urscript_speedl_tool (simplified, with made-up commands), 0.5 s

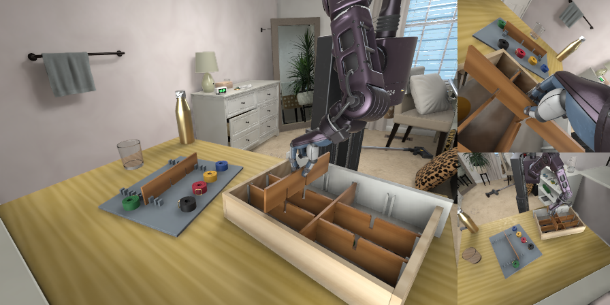R 156 266 490, -7 100 3, -71 -7 70, 1, tips 13 31 105, 20 46 106, 6 44 105, -9 36 47, -18 35 43. Base. Camera 391, -3 39 92, 100 7 0

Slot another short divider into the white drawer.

speedl(in_tool([0.001, -0.003, 0.015, 0.00, 0.00, 0.00]), a=5)
rq_move(255)
set_thumb([0.000, 0.000, 0.000])
set_index([0.000, 0.000, 0.000])
set_middle([0.000, 0.000, 0.000])
set_ring([0.000, 0.000, 0.000])
set_little([0.000, 0.000, 0.000])
set_base([0.000, 0.000, 0.000])
